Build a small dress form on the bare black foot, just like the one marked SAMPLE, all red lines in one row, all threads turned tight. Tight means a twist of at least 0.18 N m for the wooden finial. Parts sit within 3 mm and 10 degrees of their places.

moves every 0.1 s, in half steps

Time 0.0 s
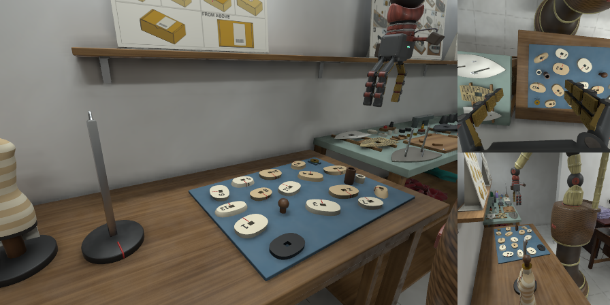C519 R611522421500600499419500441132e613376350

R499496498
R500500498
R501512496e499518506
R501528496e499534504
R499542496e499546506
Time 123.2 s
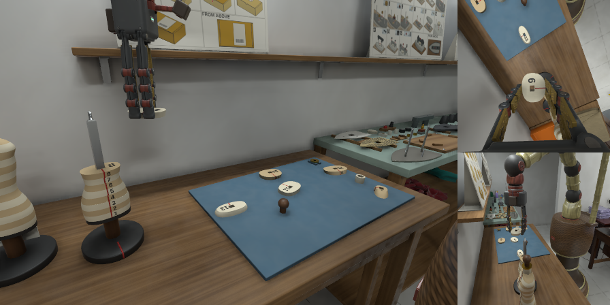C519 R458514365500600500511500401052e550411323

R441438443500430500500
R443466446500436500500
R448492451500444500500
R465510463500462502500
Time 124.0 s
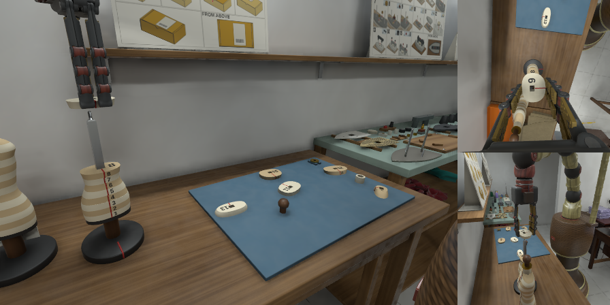C519 R442509350500600500565500424052e541416318

hold
R497502497
R493506496
R495512495
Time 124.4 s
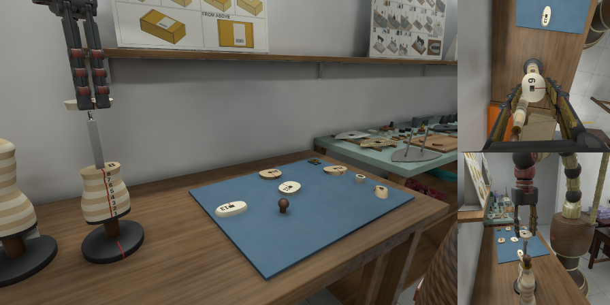C519 R441510350500600500564500424052e540417318

R500516498
R504518499
R504516501
R504518501
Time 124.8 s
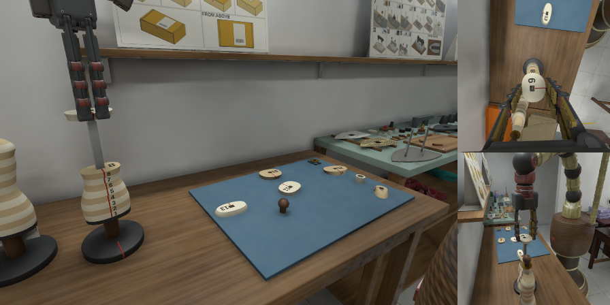C519 R440514350500600500564500424052e539418319

R504524499
R502540499
R502554500
R502564500
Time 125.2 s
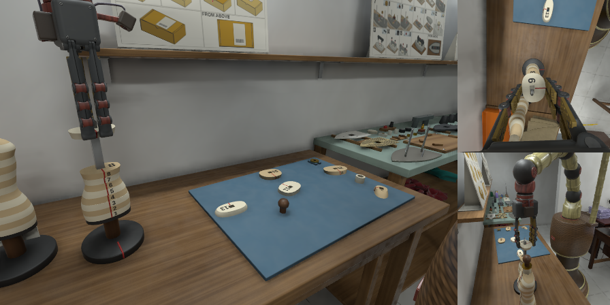C519 R441523350500600500564500424052e537421319

R502564500
R504554501
R504538501500500502513
R502520500
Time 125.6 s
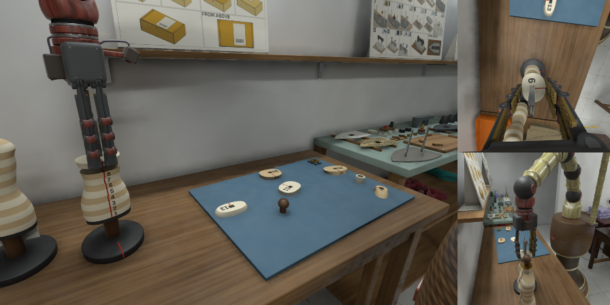C519 R441536350500600500564500424052e534425320

R502512500
hold
hold
hold
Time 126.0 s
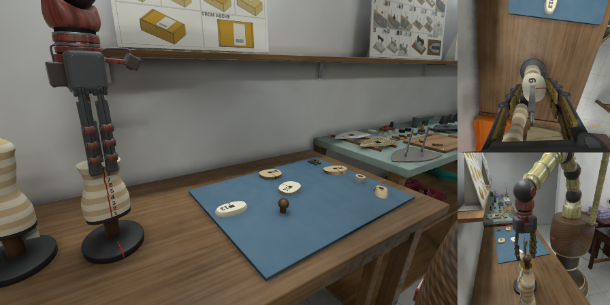C519 R440538350500600499564500424059e534426320

hold
hold
hold
hold
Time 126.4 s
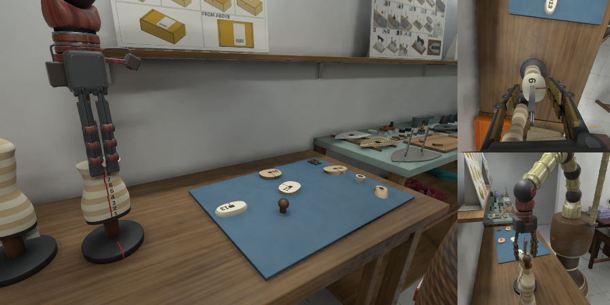C519 R441538350500600500564500424065e534426320

hold
hold
R504496499
hold
R504496499
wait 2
R504472499
R504446501
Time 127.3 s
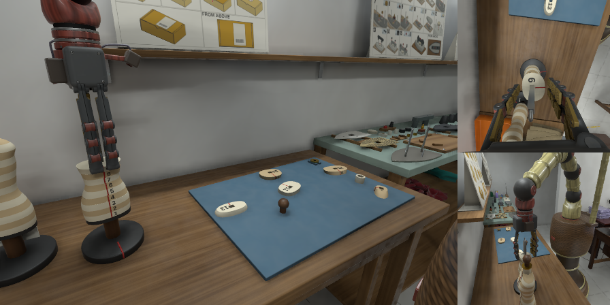C519 R441535350500600500564500424065e535425320

R502410500
R504394499
R504394499
R509416504500500500504
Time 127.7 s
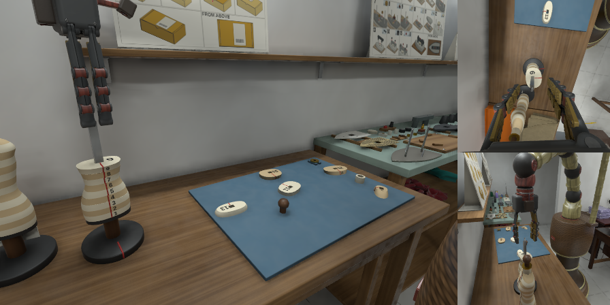C519 R441514350499600500564500424065e539418319

R528454521500502500500
R551490538499504498500
R573520558498506500500
R588538570500506500500
